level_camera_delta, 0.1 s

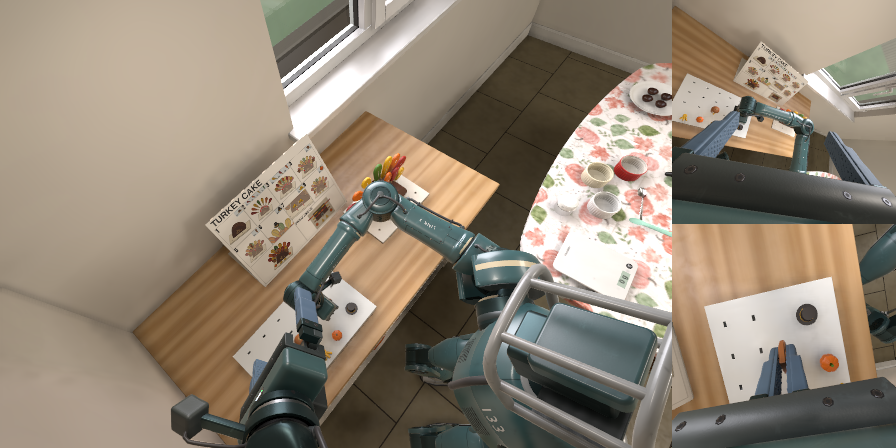R -109 1007 288, 20 96 20, 76 -3 -65, 8. L -108 462 93, -20 63 75, 53 -57 63, 110. Base. Camera 1114, -7 88 48, 100 8 0

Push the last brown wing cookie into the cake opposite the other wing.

R538496550493501507498 L500500500 B500500500
